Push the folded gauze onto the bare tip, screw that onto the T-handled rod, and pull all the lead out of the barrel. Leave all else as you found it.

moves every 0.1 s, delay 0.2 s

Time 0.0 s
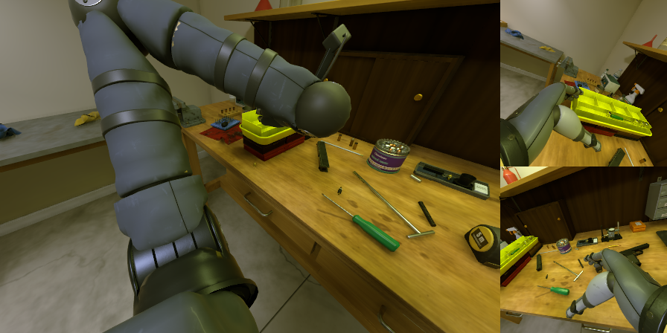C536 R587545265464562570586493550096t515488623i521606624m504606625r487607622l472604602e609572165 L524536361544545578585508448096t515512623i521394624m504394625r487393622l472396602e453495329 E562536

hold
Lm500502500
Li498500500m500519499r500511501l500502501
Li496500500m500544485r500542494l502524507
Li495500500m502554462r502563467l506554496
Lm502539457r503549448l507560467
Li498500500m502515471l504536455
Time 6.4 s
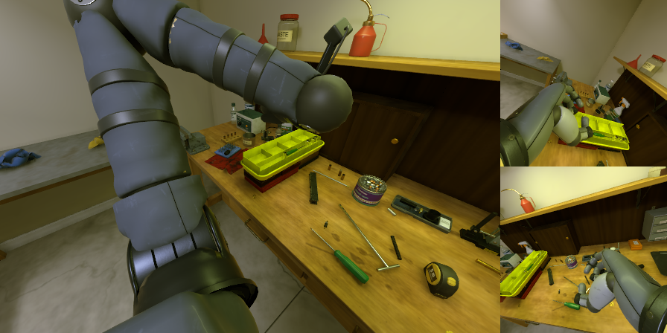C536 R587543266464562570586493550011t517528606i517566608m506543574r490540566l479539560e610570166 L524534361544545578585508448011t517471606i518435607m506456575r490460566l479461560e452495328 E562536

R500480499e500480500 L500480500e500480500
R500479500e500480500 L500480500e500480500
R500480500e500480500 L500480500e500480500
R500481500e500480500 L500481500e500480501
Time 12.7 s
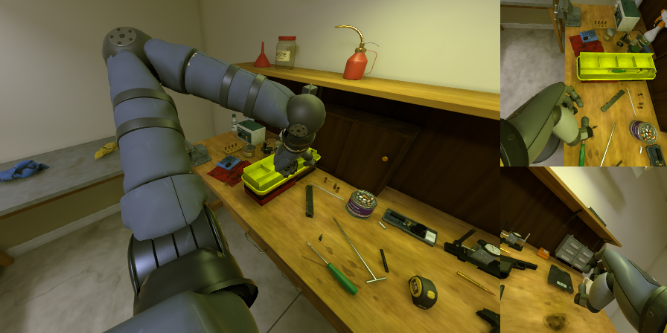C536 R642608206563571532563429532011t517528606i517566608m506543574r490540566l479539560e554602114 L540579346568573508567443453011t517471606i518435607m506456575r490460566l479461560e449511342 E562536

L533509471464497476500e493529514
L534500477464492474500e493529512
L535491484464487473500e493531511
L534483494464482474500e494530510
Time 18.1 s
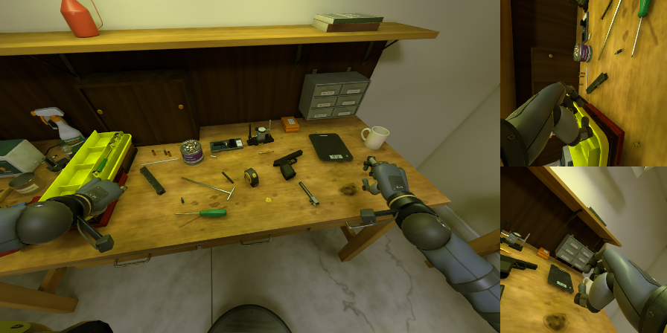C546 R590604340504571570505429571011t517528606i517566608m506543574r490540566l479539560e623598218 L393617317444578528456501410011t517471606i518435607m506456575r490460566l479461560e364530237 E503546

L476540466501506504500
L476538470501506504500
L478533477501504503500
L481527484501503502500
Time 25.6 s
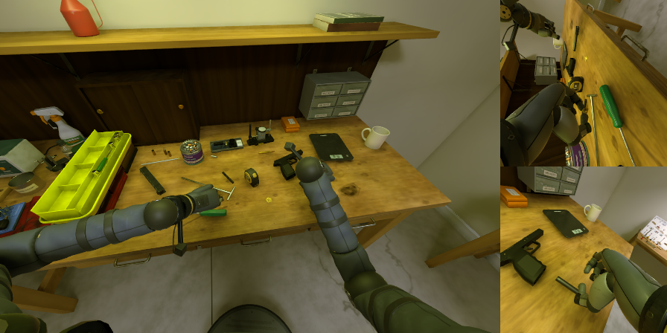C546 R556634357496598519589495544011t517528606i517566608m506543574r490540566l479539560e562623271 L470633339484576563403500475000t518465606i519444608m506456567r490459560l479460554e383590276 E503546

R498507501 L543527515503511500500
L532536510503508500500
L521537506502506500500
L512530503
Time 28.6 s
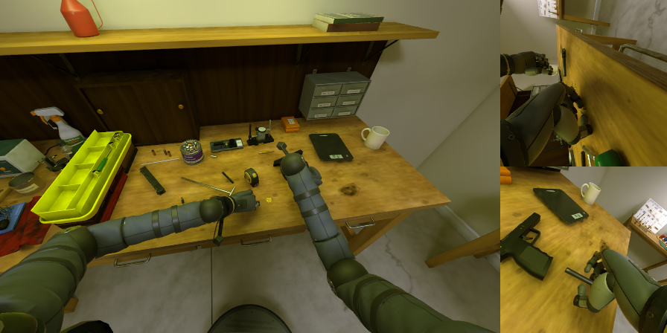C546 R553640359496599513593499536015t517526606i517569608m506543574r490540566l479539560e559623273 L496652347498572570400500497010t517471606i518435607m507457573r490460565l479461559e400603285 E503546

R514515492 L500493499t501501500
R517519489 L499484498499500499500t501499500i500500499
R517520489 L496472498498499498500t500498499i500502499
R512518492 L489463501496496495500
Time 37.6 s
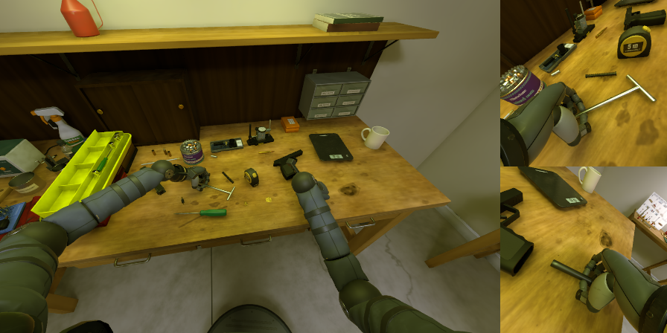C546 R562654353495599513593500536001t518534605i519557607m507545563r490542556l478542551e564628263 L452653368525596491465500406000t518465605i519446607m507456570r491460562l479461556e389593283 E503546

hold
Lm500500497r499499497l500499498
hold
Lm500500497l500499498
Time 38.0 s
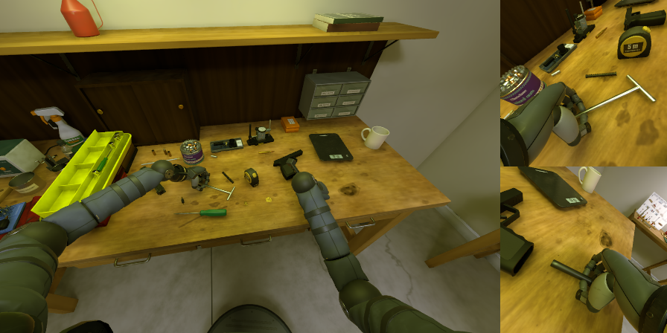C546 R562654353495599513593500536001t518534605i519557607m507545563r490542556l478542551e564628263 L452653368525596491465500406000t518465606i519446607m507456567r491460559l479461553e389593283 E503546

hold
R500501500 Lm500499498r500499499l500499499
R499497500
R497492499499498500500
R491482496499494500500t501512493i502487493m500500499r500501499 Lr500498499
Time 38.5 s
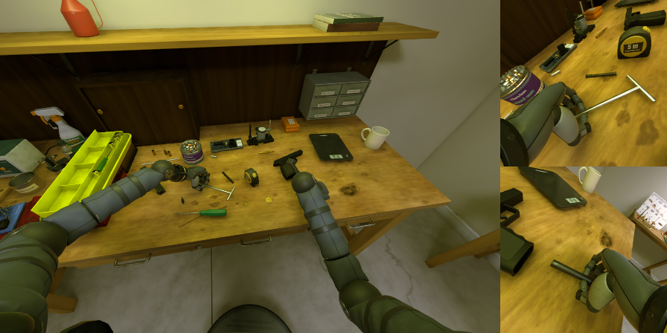C546 R562654353495599513593500536002t518534606i518557608m507545563r490542556l478542551e564628262 L452653368525596491465500406000t518465606i519446607m507455563r490459556l478459551e389593283 E503546

R484474492499489500500t501508496i502491496
R477474488499481499500t501505498i499493497
R472480486499475499500t502506497i497491495
R471489485499471499500t502508496i500489493e520500491
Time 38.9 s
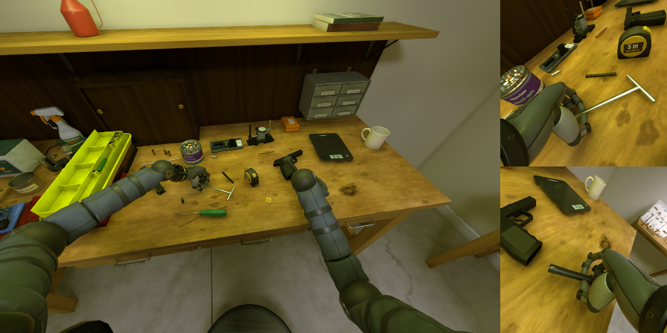C546 R555645350493599511586500551002t517535605i520558609m507545562r490543555l478542551e565628262 L452653368525596491465500406000t518465606i519446607m507455563r490457556l478459551e389593283 E503546

R471496486499468499500t502510495i503488493e525499491
R472500486499467500500t501512494i503486491e523499490 L500499500
R471501486499467501500t502513493i503485490 L500496500
R471501486499467501500t502514493 L500487500
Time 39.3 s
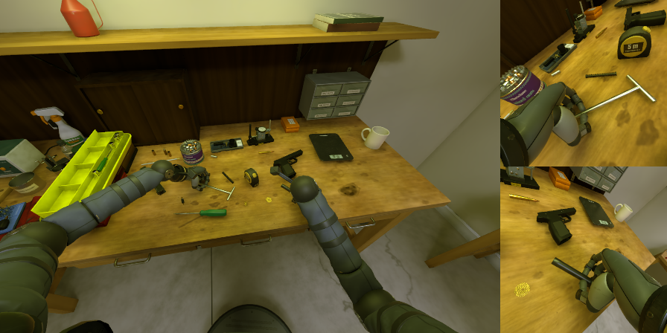C546 R543642343491599506555500584001t517535605i521557609m507545562r490543555l478542551e573628258 L452653368525596491465500406000t518465606i519446608m507455563r490457556l478459551e389593283 E503546

R471503485500467502500 L500477500t501496498i501504497
R471510485500469502500 L500468500t501498499i501503498m500500501r500500501
R473518486500472502500 L500463500t501497499l500500501
R478523489500478502500 L500462500
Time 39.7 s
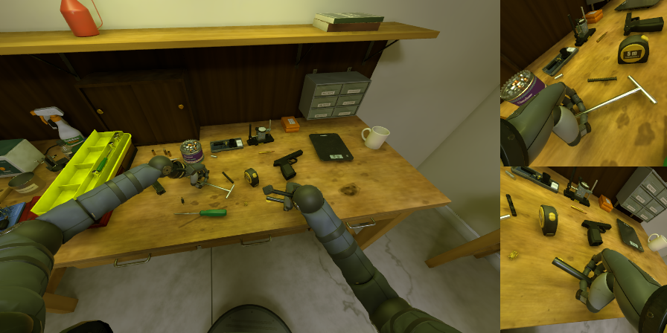C546 R530644337489599500510501599001t518535605i518557608m507545562r490543555l478542551e580627254 L452645367525597491465500406000t518465606i519446608m507455563r490457556l478459551e387590283 E503546

R484524492500485502500 L500466500t500495498i500505498
R492518496500493502500 L500474500i500505497l501500500
R497510498 L500482500t500494497i501506496m500500499r500500499
L500491500i501507496l500500499
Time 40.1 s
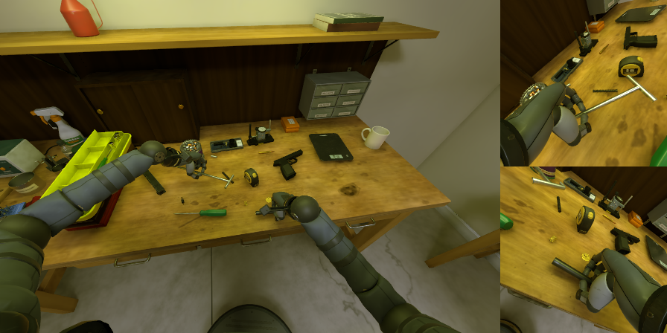C546 R523652333487599497487501599001t518535605i518557608m507545562r490543555l478542551e583627251 L452632367525597491465500406000t518465606i519446608m507455564r490457557l478459552e385586284 E503546

R500501500500500500500
hold
hold
hold
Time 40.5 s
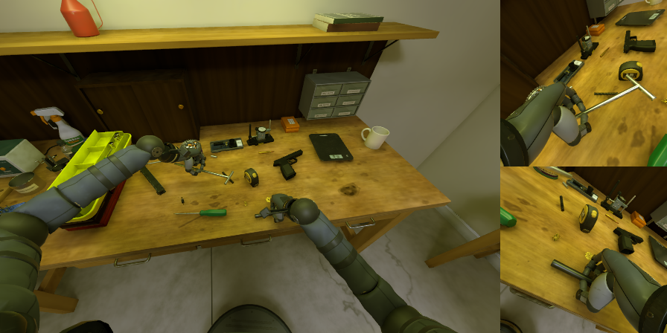C546 R523654333487599497486501599001t518534605i518557608m507545562r490543555l478542551e583627250 L452629368525596491465500406000t518465606i519446608m507455563r490457556l478459551e384584284 E503546

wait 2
R500501500t501507497i502492496
Rt500501500i500499500
Rt500498500i500501500
Rt500497500i499502500
Rt500496500i499503500
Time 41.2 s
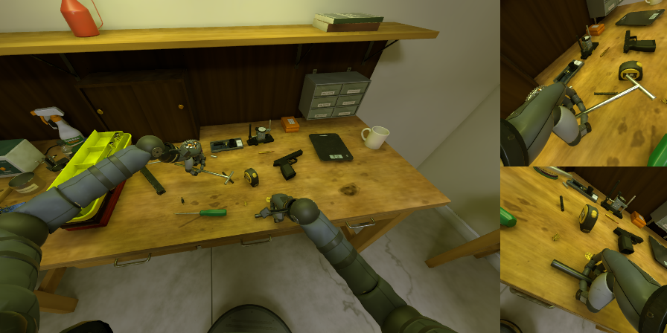C546 R523654333487599497486501599003t518534606i518558608m507545562r490543555l478542551e583627251 L452629368525596491465500406000t518465606i519446608m507455563r490457556l478459551e384584284 E503546

Rt500493501i499510500m500499503r500499502l500499501
Rt499492500i498512500m500498507r500498506l501497503
Rt499492500i499511500m500498507r500499504l501498505
Rt499494500i499507500m500500506r500497504
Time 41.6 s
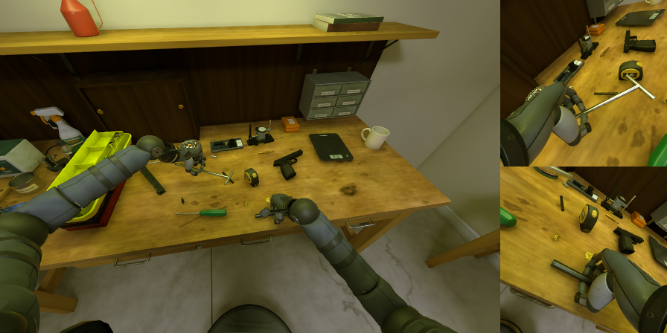C546 R523654333487599497486501599012t518528606i518564607m507544564r490542557l478541551e583627250 L452629368525596491465500406000t518465606i519446608m507455563r490457556l478459551e384584284 E503546

Rt500498500m500501506r500499506l500500506
Rt500505499i500496499m500501503r500500505l500500504
Rt501511498i502489497m500501500r500501500l500501500
Rt501515496i502484495m500500497r500500497l501500497
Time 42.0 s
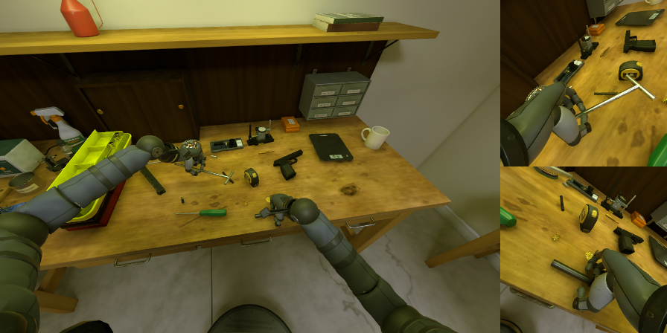C546 R523654333487599497486501599021t517521606i517573607m507543572r490540564l479539558e583627251 L452629368525596491465500406000t518465606i519446608m507455563r490457556l478459551e384584284 E503546

Rt501512497i502488496r500500497l501500497
Rt500494501i499507503m499499504r500500502l500500502
Rt499490503i498511505m499500506r500500502
Rt499489503i498511504m499501505r500500502l500500502
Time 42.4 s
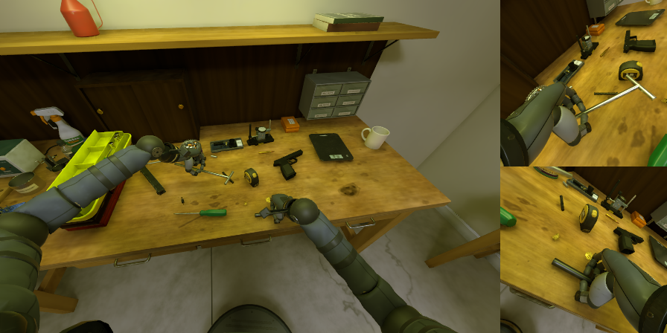C546 R523654333487599497486501599002t518534604i519560604m507543569r490540562l479539556e583627250 L452629368525596491465500406000t518465606i519446608m507455563r490457556l478459551e384584284 E503546

R500500500t500496502i500503501m500501504r500500502l500500501
R500497500t500500501i500499499m500501504
R500490500t500502500
R502478501i500499500
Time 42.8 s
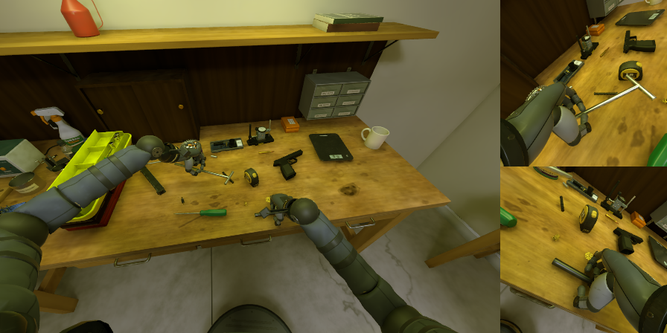C546 R523653333487599497486501599018t517524607i517570608m506543574r491540565l479539559e583627251 L452629368525596491465500406000t518465606i519446608m507455563r490457556l478459551e384584284 E503546

R506465501501500500500m500500499
R514456501m500500498e512490516
R522451502502499499500
R532456503503498498500
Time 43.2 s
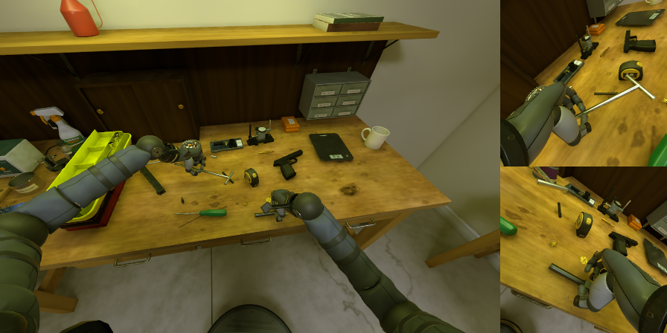C546 R524642333487599498486500599016t517525607i517569608m506544576r490540566l479539559e585625255 L452629368525596491465500406000t518465606i519446608m507455563r490457556l478459551e384584284 E503546

R541467504506498497500
R550479504509498496500
R557490504511497496500 L501499499500500501500
R561497504512496495500
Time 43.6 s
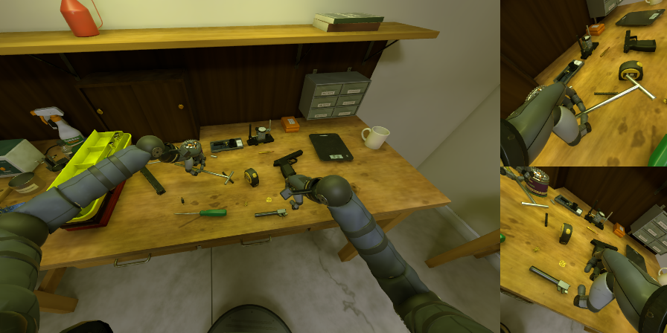C546 R539626335490599505484493599016t517525607i517569608m506544575r490540566l479539559e597619255 L452629368525596491465500406000t518465606i519446608m507455563r490457556l478459551e384584284 E503546

R562500505513496494500
R562500505513496493500
R561498505513496493500
R560494505513496493500
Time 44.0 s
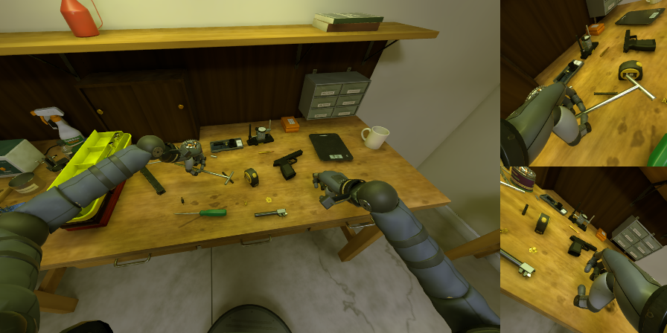C546 R565624337497597522477478595016t517525607i517569608m506544575r490540566l479539559e615609238 L452629368524597491465500406000t518465606i519446608m507455563r490457556l478459551e384584284 E503546

R560489505513497493500
R558485505512497494500
R554483505510497495500
R545485504507498496500e516467488
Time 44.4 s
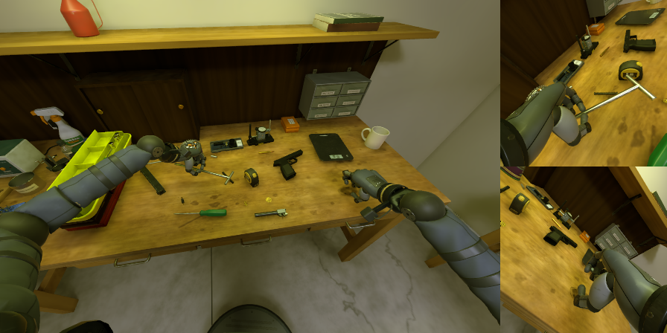C546 R588622340505592538470465589016t517525607i517569608m506544575r490540566l479539559e624598227 L452629368524597491465500406000t518465606i519446608m507455563r490457556l478459551e384584284 E503546

R532489503505499497500e510477493
R518494502
R507497501
hold
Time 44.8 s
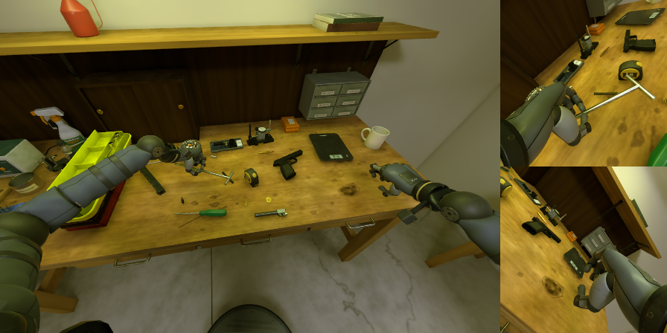C546 R608615342509587549465457583016t517525607i517569608m506544575r490540566l479539559e632582221 L452629368524597491465500406000t518465606i519446608m507455563r490457556l478459551e384584284 E503546

R500500500 Lt500494498i501507495
hold
B500500495
B500500481
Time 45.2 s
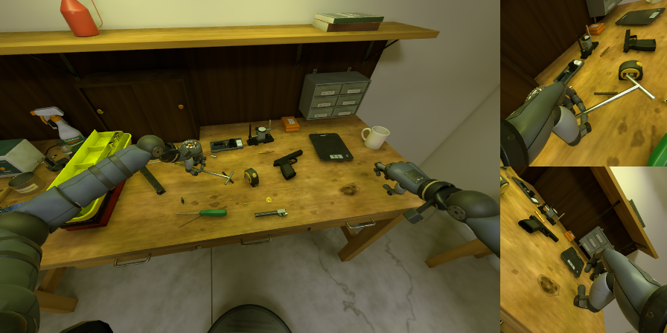C546 R609614342509587549465457583016t517525607i517569608m506544575r490540566l479539559e632582221 L452629368524597491465500406000t518465606i519446608m507455563r490457556l478459551e384584284 E503546

R501500499 B500500462
L502499500 B500500448
L503499500 B500500442
R502500499 B500500444
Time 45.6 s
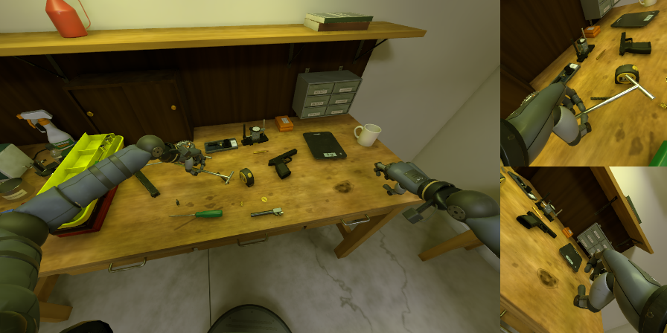C546 R610614342509587549465457583016t517525607i517569608m506544575r490540566l479539559e633582218 L452629367524597491465500406000t518465606i519446608m507455563r490457556l478459551e387584287 E503546

R500500499 B500500455
B500500473
R497500500
R497500501 L497500500
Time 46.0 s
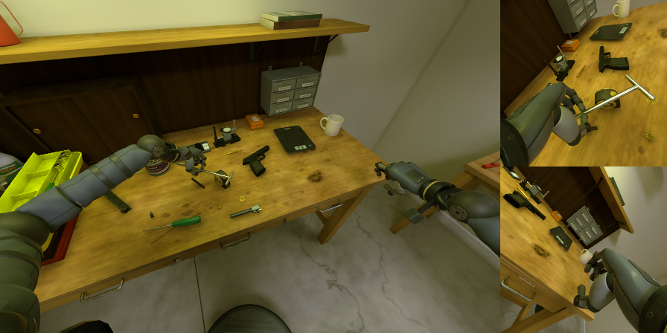C546 R609614342509587549465457583016t517525607i517569608m506544575r490540566l479539559e632582220 L452629368524597491465500406000t518465606i519446608m507455563r490457556l478459551e384584285 E503546

hold
hold
hold
L510498498500498500500
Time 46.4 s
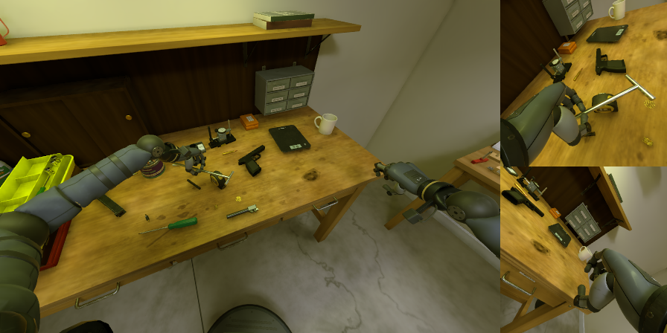C546 R609614342509587549465457583016t517525607i517569608m506544575r490540566l479539559e633582221 L452629368524597491465500406000t518465606i519446608m507455563r490457556l478459551e385584284 E503546

L521497496500495500500
L537497494500491501500
L550497492500488501500
L560498490501486501500
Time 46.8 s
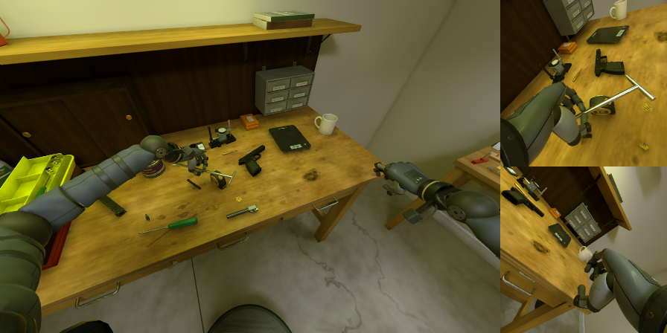C546 R609614342509587549465457583016t517525607i517569608m506544575r490540566l479539559e632582221 L456628367524597492468500405000t518465606i519446608m507455563r490457556l478459551e386585285 E503546

L564499489501485501500
L565500489500485501500
L564499489500484500500e555516524
L564499489500484500500e559513521
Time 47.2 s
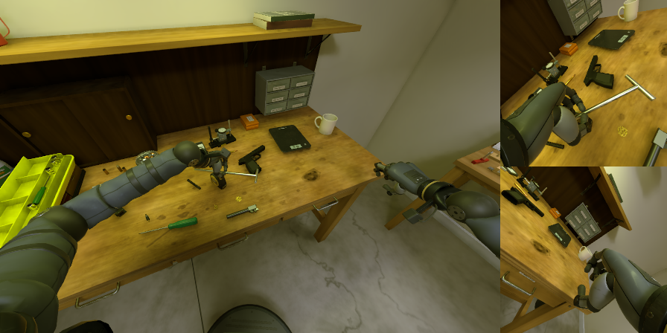C546 R609614342509587549465457583016t517525607i517569608m506544575r490540566l479539559e632582221 L483628362524597497490500401000t518465606i519446608m507455563r490457556l478459551e404595296 E503546

L564500489501485500500e564511518
L564503489501485500500e566509513
L561507489500485500500e566507507
L555518490500487499500e561508499
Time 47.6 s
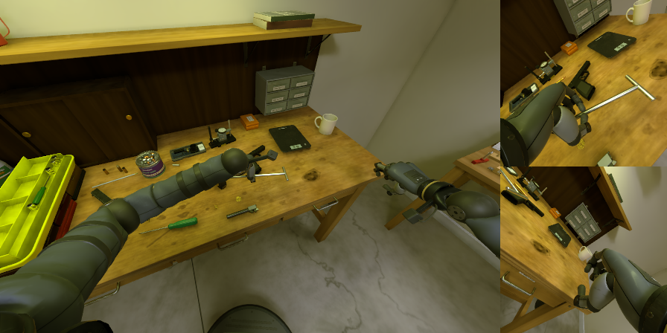C546 R609614342509587549465457583016t517525607i517569608m506544575r490540566l479539559e632582221 L510628358524597503513500401000t518465606i519446608m507455563r490457556l478459551e431599303 E503546

L547530491501489499500e552510492
L535540493500491500500e539506492
L525542495500494500500e526498498
R499500500 L514536497501496499500e514494502
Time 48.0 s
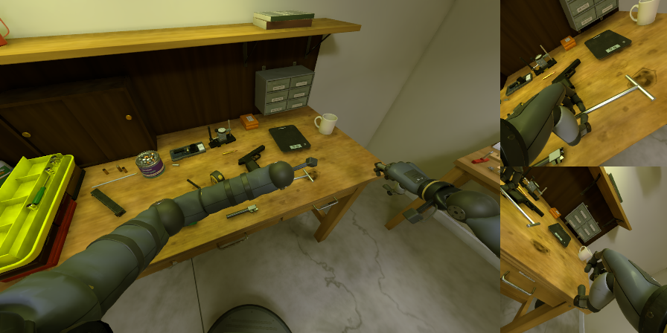C546 R609614342509587549465457583016t517525607i517569608m506544575r490540566l479539559e632582221 L532637354524597508531500405000t518465606i519446608m507455563r490457556l478459551e453602301 E503546

L507526499e507494503
L502516500e503495503
L500508500e501496503
Le500497502
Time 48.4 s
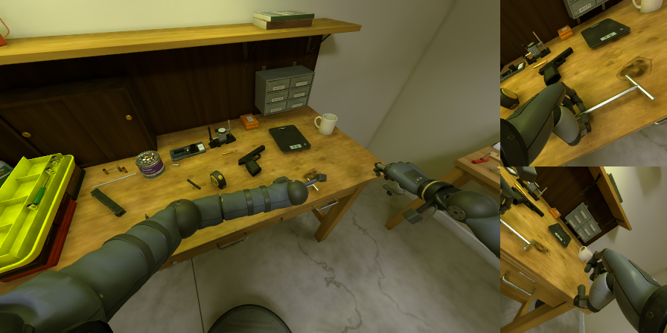C546 R609615342509587549465457583016t517525607i517569608m506544575r490540566l479539559e632582221 L538651353524597510536500407000t518465606i519446608m507455563r490457556l478459551e458600302 E503546

hold
L499500500
hold
hold
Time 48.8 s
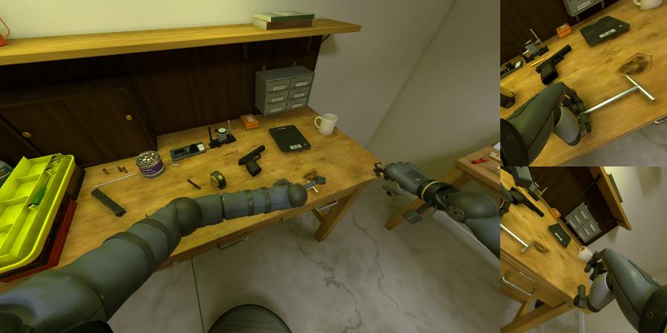C546 R609615342509587549465457583016t517525607i517569608m506544575r490540566l479539559e632582221 L538653353524597510536500407000t518465606i519446608m507455563r490457556l478459551e458600303 E503546

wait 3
Rt500501499i500498499 L500500499t500497499i501504498
Rt501506498i501494498m500500498r500500498l500500499 Lt501500500i500501500
Rt500501499i500498499m500500499r499500500l500499500 Lt500502500i500498500
Rt501506498i501495498m500500498r500500498l500500499 Lt500503500i500497500
Rt500499501i500499501m500500501r500500501l500500501 Lt500504501i500496499
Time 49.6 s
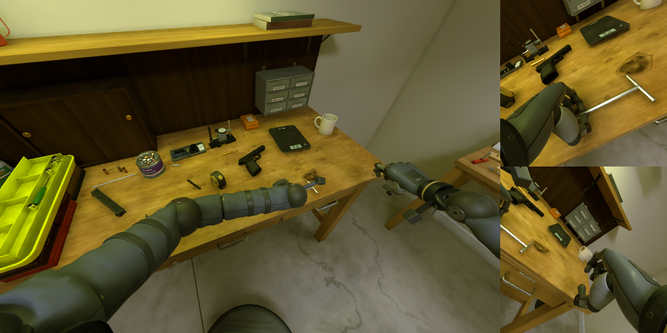C546 R609615342509587549465457583011t517529605i518565607m506544573r490540565l479539559e632582221 L538653353524597510536500407000t518465607i519446609m507455563r490457556l478459551e458600302 E503546

Rt500503499i500495499m500500499r500500499l501500499 Lt500507501i499490500m500501503r500501502l500501501
Rt500497502i500502502m500500502r500500501l501500501 Lt500505501m500501506r500503503l501503503
Rt500498501i500503501m500500501 Lt499502499i499494500m500500506r500502506l501502505
Rl500500501 Lm499500506r500501504
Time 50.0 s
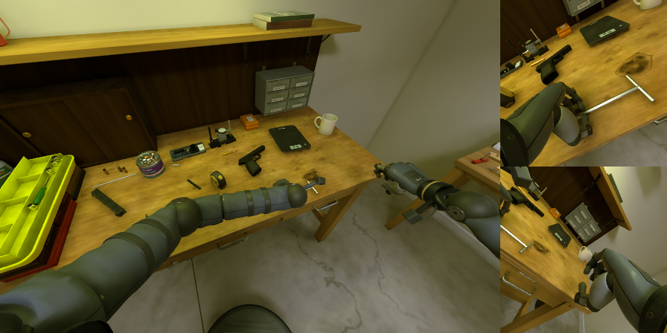C546 R609615342509587549465457583008t517530605i518563607m506543573r490540565l479539559e632582221 L538653353524597510536500407007t518470607i518440608m507456563r490457556l478459551e458600302 E503546

Lm499500505
Lm500500504r500500502l500499503
Ll500500504
L500498500r500500502l500500502
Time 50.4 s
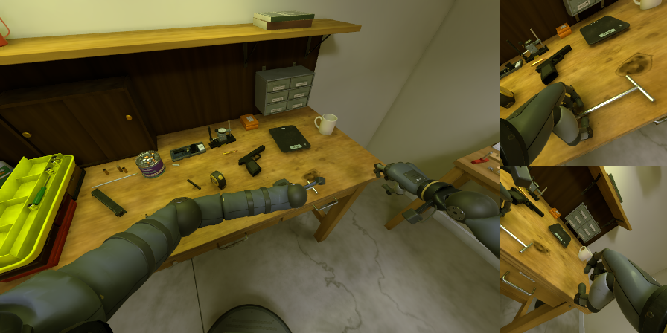C546 R609615342509587549465457583011t517528606i518566608m506543574r490540566l479539560e632582221 L538653353524597510536500407012t517472606i517434608m506456572r490460562l478461556e458600302 E503546

L500495500m500500501r500500502l501500501e500494505
L499487500r500500502e497486511
L496477500r500500502e493484512
L491465498e488485511
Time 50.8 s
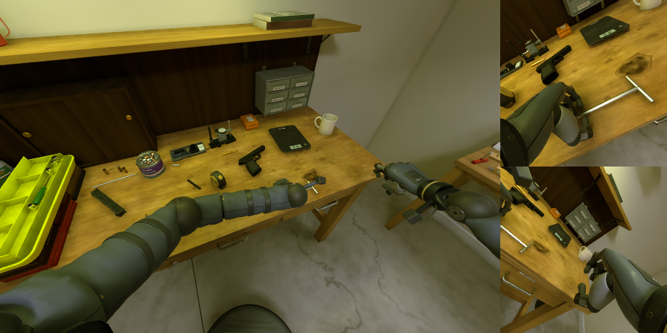C546 R609615342509587549465457583011t517528606i518566608m506543574r490540566l479539560e632582221 L539651353524597510536500407012t517472606i517434608m507456574r490460564l479461559e457597305 E503546

L484456497e481484512
L475454494501501500500
R497500500 L465459492503504500500
R489501499498497498500 L455470489506507500500
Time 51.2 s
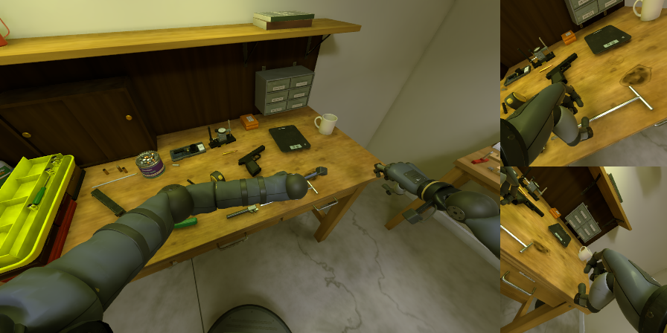C546 R609615342509587549465457583011t517528606i518566608m506543574r490540566l479539560e632582221 L534636352524596510535501406012t517472606i517434608m506456574r490460566l479461559e449591310 E503546

R476504499497493497500 L446482488510511499500
R462507499495489495500 L439493486514514500500
R448510498493486494500 L437499485517516501500
R440511498492484493500e493518529 L437501484517516503500
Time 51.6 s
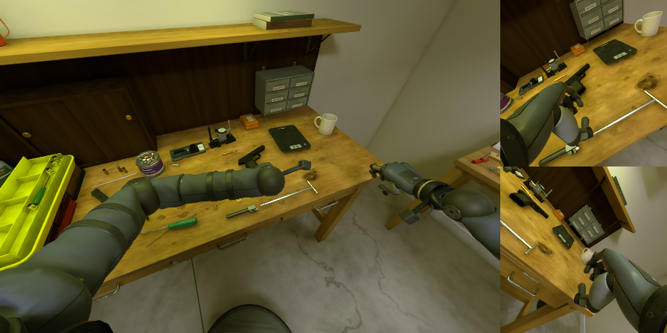C546 R602616342508588547458460582011t517528606i518566608m506543574r490540566l479539560e633581225 L514624348527595518524512404012t517472606i517434608m506456574r490460566l479461559e422589307 E503546

R438512497492482493500e487527533 L438501483517515506500
R438511497492481494500 L439501483516515509500
R437509497492481494500 L440501484515515511500e438474451
R437507498492481495500 L440501485512515513500e445467449
